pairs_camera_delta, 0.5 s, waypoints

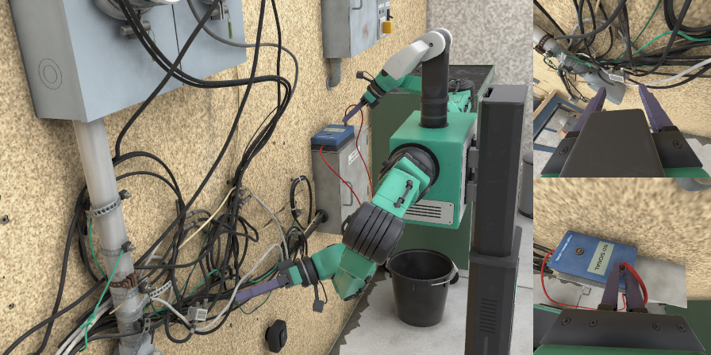R 292 -216 2029, -63 62 47, 30 -37 88, 9. L -55 269 1245, -93 35 -5, 4 23 97, 60. Camera 1550, -8 -93 -36

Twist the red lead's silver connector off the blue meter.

R: position x=+0 y=+1 z=+1 rotation rx=-0.7 ry=-7.5 rz=-3.0 grip=+20 | L: position x=-1 y=+0 z=+1 rotation rx=+0.0 ry=+0.0 rz=-0.1
